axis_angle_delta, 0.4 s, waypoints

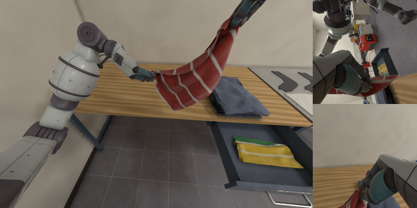R 638 -191 1295, 35 25 -90, 82 -54 17, 0, tips 19 43 154, 31 61 154, 6 64 156. L 654 71 1087, 41 -74 -53, 87 49 0, 0, tips 21 -51 154, 35 -63 155, 5 -63 155. Base. Head 5 45. Camera 235 7 1328, 70 6 -71, 9 -100 0

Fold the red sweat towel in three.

right position: -0.3 -0.1 -1.2; rotation: 0.81 0.47 0.35 0.3; thumb: 0.6 3.4 -1.4; index: -0.3 -2.0 -0.9; middle: 0.1 -1.2 -0.6
left position: -0.7 0.8 0.2; rotation: 0.78 0.48 -0.40 2.1; thumb: 0.3 -3.3 -1.4; index: -0.6 2.0 -0.9; middle: 0.1 0.9 -0.5
base: 0.1 0.0 0.0
